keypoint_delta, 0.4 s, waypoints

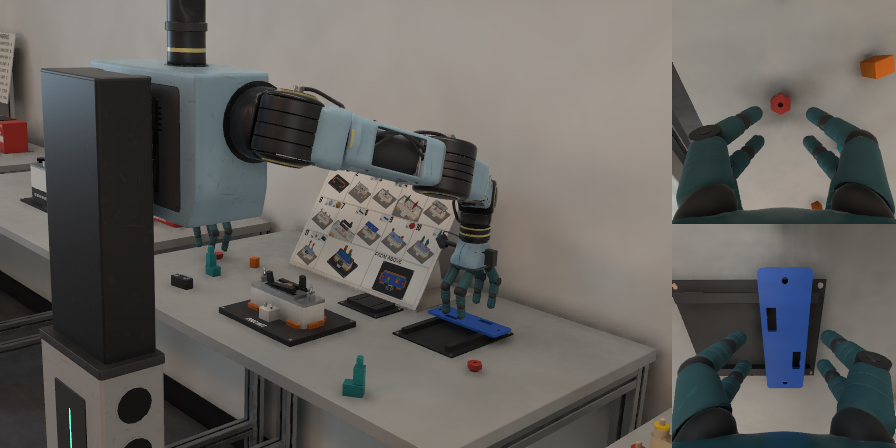R 283 549 1554, 0 100 0, 74 0 68, 77, tips 18 -47 131, 19 47 131, -19 47 131, -19 -47 131. L -285 559 1966, 0 100 0, 58 0 -81, 45, tips 18 31 131, 19 -30 131, -19 -31 131, -19 30 131. Base. Camera 1422, 1 25 97, 100 -4 0

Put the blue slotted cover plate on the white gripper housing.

R501527502496500496504501501t500500500i500500500m500500500r500500500 L500500500503500496498500504t500500500i500499500m500500500r500500500 B500500500
